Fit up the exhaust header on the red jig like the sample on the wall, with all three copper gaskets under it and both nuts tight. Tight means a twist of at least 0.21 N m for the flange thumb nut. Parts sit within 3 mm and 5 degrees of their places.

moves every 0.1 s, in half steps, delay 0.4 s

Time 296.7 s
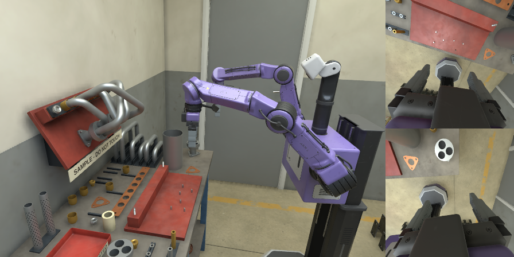C521 R538616606500600500506500600094e615552574 L502611495500600500506500600094e578571460

hold
L512486495
L529466489
L551440482
L565424477
L570420477
L564426478
L548444483
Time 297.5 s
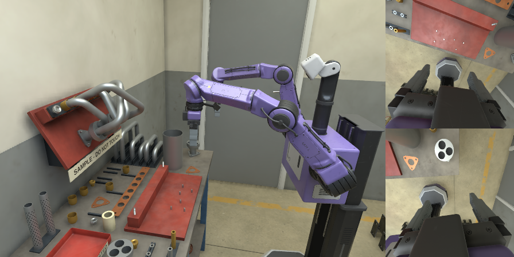C521 R537616606500600500506500600094e614552574 L504609494500600500506500600094e579570460

L528466490
hold
hold
hold
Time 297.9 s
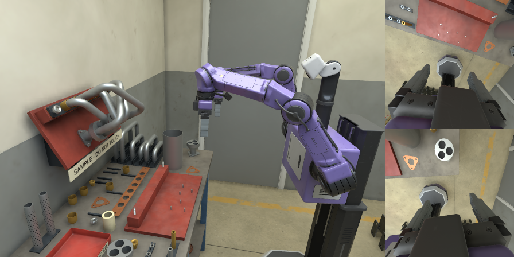C521 R538616606500600500506500600094e614552574 L514598491499600500506500600094e588562456

hold
hold
R500496500 L500498500
R500488500e500488500 L500488500e500488500
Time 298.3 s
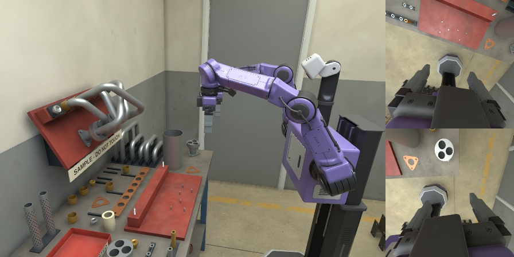C521 R538616606500600500506500600094e614552574 L517594489500600500506500600094e591560455

R500474500e500474500 L500476500e501474498
R500460500e500458500 L502460501e501458498
R503446499e500448500 L503446499e500450500
R501434498e502444501 L501434498e497446501
R500432500e502442501 L500432500e496444503
R500432500e500442500 L500432500e496444503
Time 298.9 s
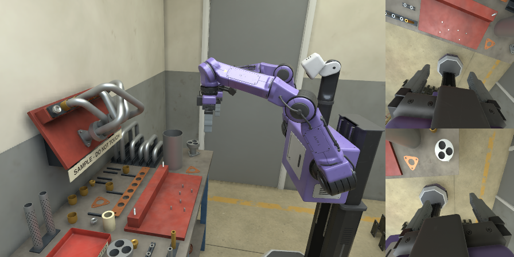C521 R538615606500600500506500600094e614551574 L517593489500600500506500600094e590559455

R500440500e500442500 L500440500e499442502
R500442500e500442500 L500442500e500442500
R500442500e500442500 L500444500e500442500
R500442500e500442500 L500440500e500442500
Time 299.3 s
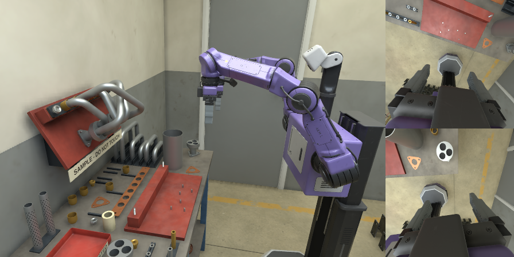C521 R538605606500600500506500600094e615543574 L517583489500600500506500600094e590551455

R500440500e500442500 L500440500e500442500
R500444500e500442500 L500444500e500442500
R500444500e500442500 L500444500e500442500
R501442498e500442500 L500442500e500442500
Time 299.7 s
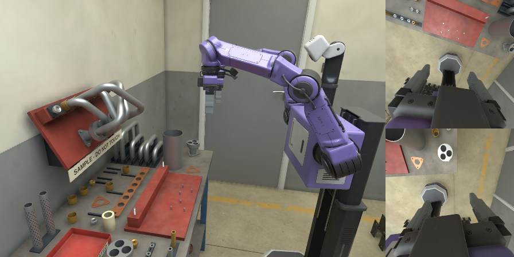C521 R538597606500600500506500600094e615534574 L517574489500600500506500600094e590542455

R501444498e500442500 L500442500e501442498
R501440498e500442500 L500442500e500442500
R500442500e500442500 L501442498e500442500
R500442500e500442500 L501444498e500442500
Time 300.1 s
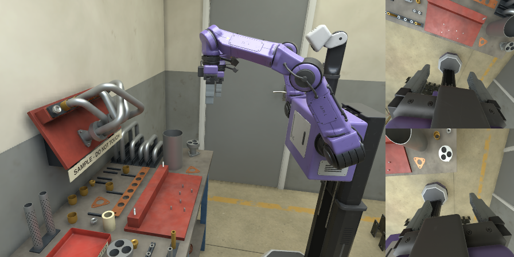C521 R538587606500600500506500600094e615524574 L517564490500600500506500600094e590533455

R500448500e498442499 L500446500e501442498
R500456500e498442499 L500456500e504440497
R500468500e498456499 L500468500e504454497
hold
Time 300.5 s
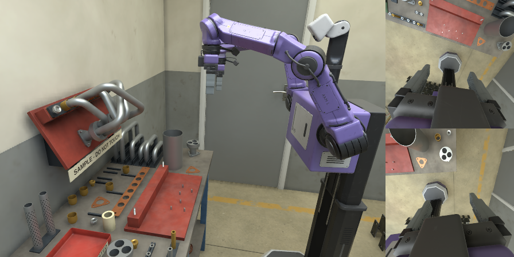C521 R538578606500600500506500600094e615515574 L517555489500600500506500600094e590524455

hold
hold
hold
B500500502
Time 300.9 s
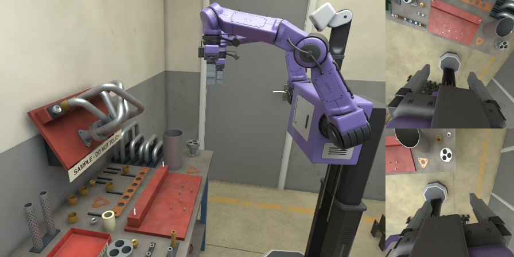C521 R538571606500600500506500600094e615507574 L517548489500600500506500600094e590515455

B500500512
B500500528
L500498496 B500500544
R498498492 B500500557
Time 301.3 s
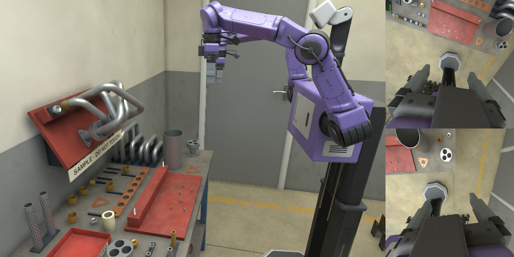C521 R538570606500600500506500600094e614505574 L517547489500600500506500600094e590513454

R498498492 L500500491 B500500566
L501500494 B500500570
B500500568
B500500561
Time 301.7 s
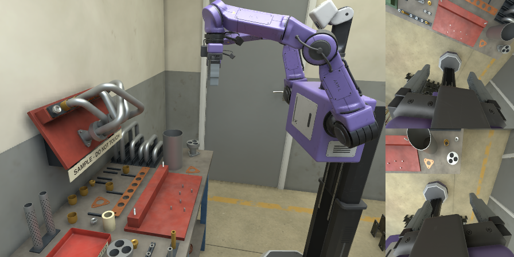C521 R529570596500600500497500600094e610505571 L519547478500600500497500600094e594513451

B500500549
L500498504 B500500534
R500500504 B500500517
B504500505
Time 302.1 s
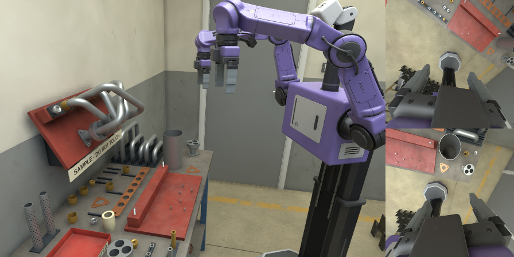C521 R513570569500600500477500597094e597506562 L527547451500600500477500597094e606513440

R501500507 L499500506 B514500499
B528500499
B540500499
B550500499
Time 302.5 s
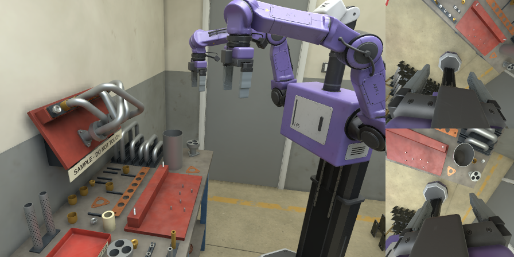C521 R508569557500600500468500595094e591506556 L533547441500600500468500595094e614513436

B558500499
B563500499
B565500499
B564500499
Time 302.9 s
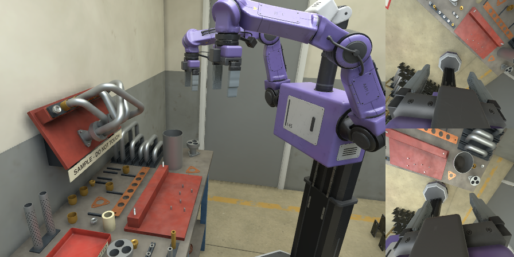C521 R497569554499600500468500595094e582505553 L521546438499600500468500595094e604513433

B560500500
B553500500
B543500500
B531500500
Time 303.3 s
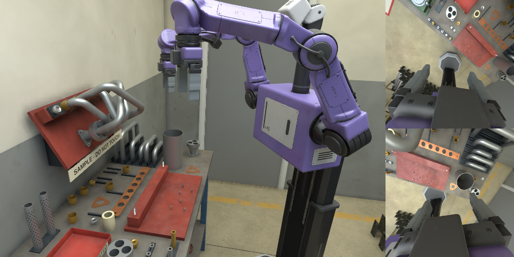C521 R470570546500600500469500595094e557505545 L494547430500600500469500595094e579513425

B518500500
B507500498
B501500493
B499500484
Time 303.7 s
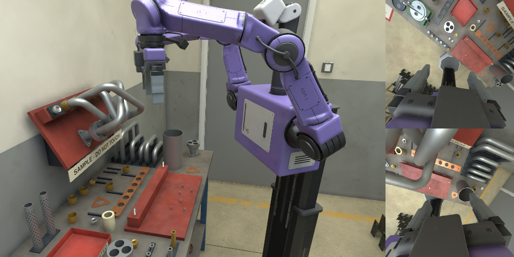C521 R449570539501600500469500595094e535505538 L473548422501600500469500595094e557513418

B499500474
R496502503 L494502503 B500500464
B500500456
R500502504 B500500447
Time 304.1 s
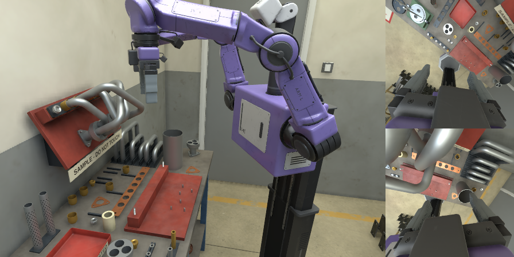C521 R449569540500600500470500595094e531505537 L471547423500600500470500595094e552513417

L503498504 B500500440
R505498503 B500500434
B500500429
B500500424
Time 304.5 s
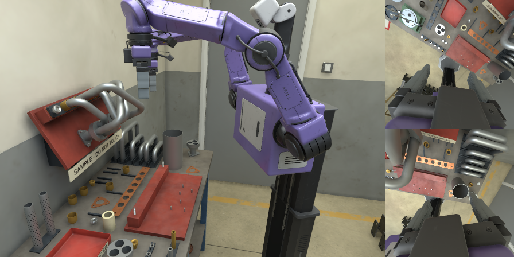C521 R455570555500600500481500598094e537505542 L464547437500600500481500598094e545513421

L499500502 B500500420
R502500501 B500500418
R504500502 B500500417
B500500417
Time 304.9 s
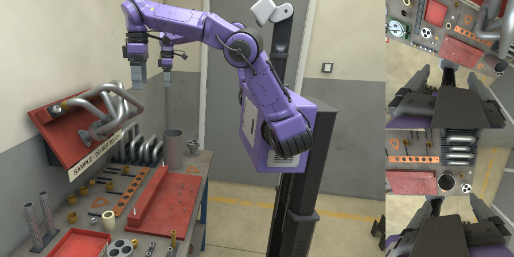C521 R473569581500600500501500600094e549505551 L458547463500600500501500600094e534513430

B500500418
B500500420
B500500424
B500500428
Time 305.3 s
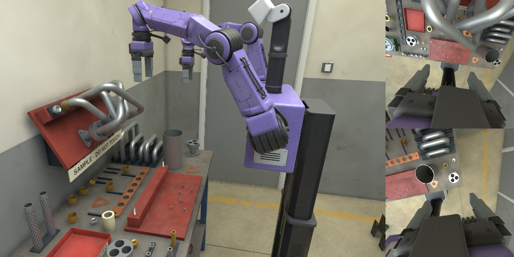C521 R499570606500600500525500597094e566505558 L456547496500600500525500597094e523514445

B500500434
B500500441
R499498497 B500500448
R496498498 B500500456
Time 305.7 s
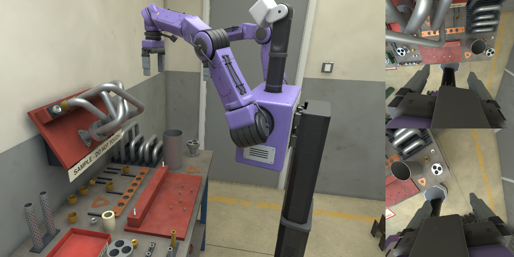C521 R530570624500600500546500589094e584505562 L462547526500600500546500589094e515514462

L497500496 B500500465
R496500498 B500500475
R496500498 B500500484
R495500497 L497500496
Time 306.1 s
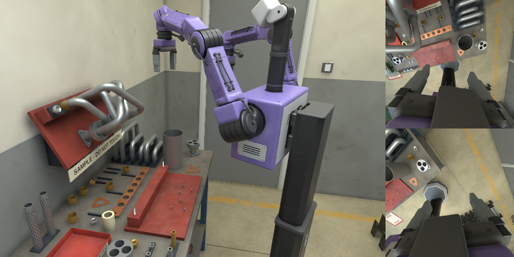C521 R554570632500600500561500579094e598505561 L471547547500600500561500579094e512514475

L497500496
hold
hold
hold
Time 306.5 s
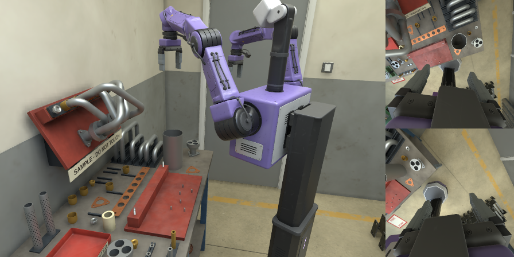C521 R564570634500600500566500575094e604505560 L476547554500600500566500575094e512513481

hold
L499532486498504499500
L493568471493508496500
L489602453487516491500
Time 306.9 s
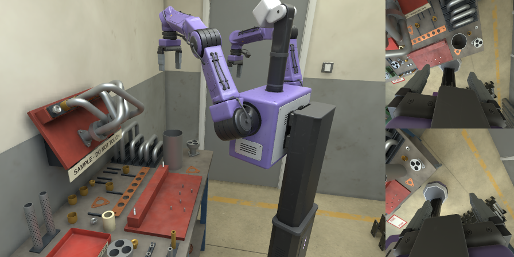C521 R563570633500600500566500575094e604505560 L475547554500600500566500575094e511513481

L491620442481524485500
L497628435474528481500
L505630429471530477500
L513630427471530477500
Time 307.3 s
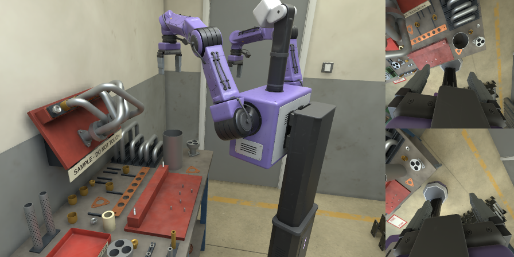C521 R563570633500600500566500575094e604505560 L475553551501600498568501574094e512512479

L516628425478530479500
L520630427486528483500e464508471
L519630428497528489500
L518630430511530497500
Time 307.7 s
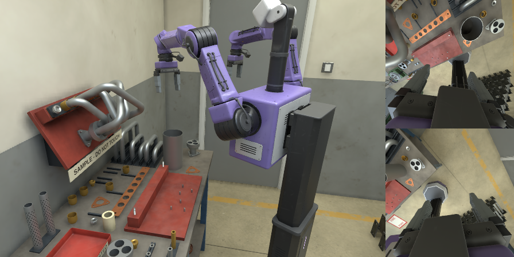C521 R563570633500600500566500575094e604505560 L474573541510598484578502563094e508513476

L516630434520530504500
L514630437530530512500
L515630440533526514500e476498427
L517628441534520517500e479502438
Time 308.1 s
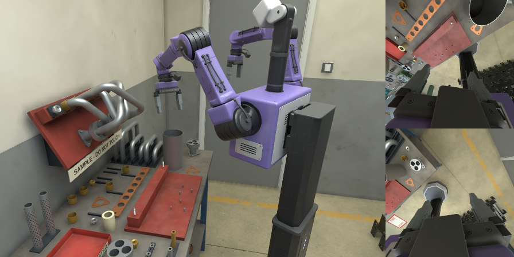C521 R563570633500600500566500575094e604506560 L476591531515596475586500552094e502514472

L518626443531512515500
L515610449523506513500
L514588458514502508500
L511556472
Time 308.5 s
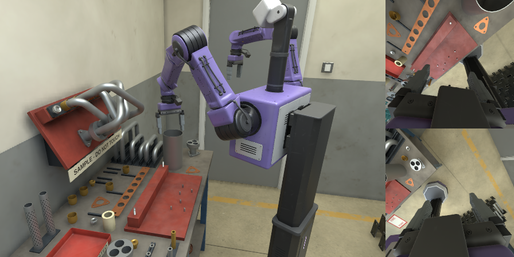C521 R563570633500600500566500575094e604506560 L478612521508599485593498537094e498513462

L506530485504500502500
hold
hold
hold
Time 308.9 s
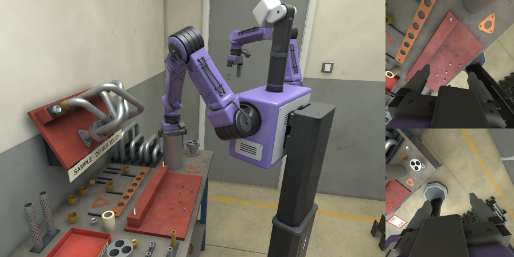C521 R563570633500600500566500575094e604506560 L481631512501600499595500532094e495514458

hold
hold
Le494502494
Le475516475
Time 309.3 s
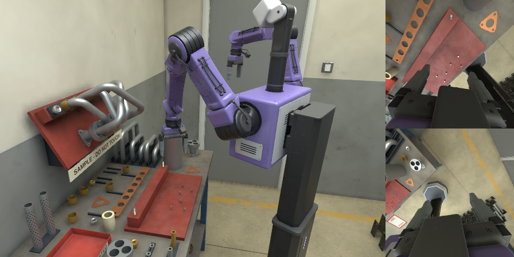C521 R563570633500600500566500575094e604505560 L481634511500600500595500532094e495514458

Le450532454
Le431550435
Le422566427
Le421580424
Le424592426
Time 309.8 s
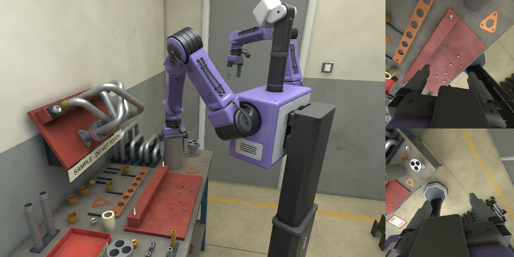C521 R563570633500600500566500575094e604505560 L481634511500600500595500532094e494515457

Le429600431
Le436606437
Le444610444
L498500499e455610450
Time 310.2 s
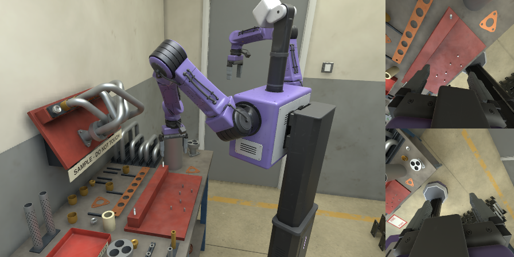C521 R563570633500600500566500575094e604505560 L481634511500600500595500532094e483524447

Le463608459
Le471604466
Le478600474
Le484592480
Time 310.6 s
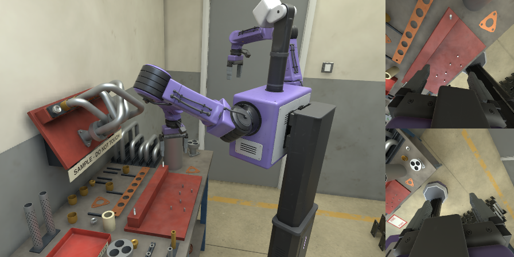C521 R563570633500600500566500575094e604505560 L482634511500600500595500532094e472540437

Le490572485
hold
L498500499
hold
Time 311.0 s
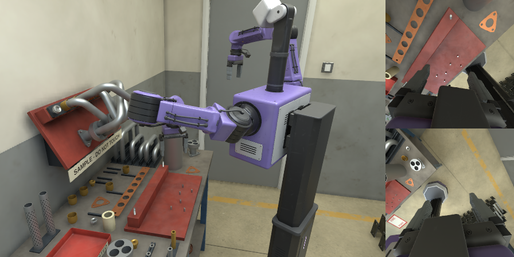C521 R563570633500600500566500575094e604505560 L482634511500600500595500532094e467556431

hold
hold
L470522501502500501468
L439544503504502505500
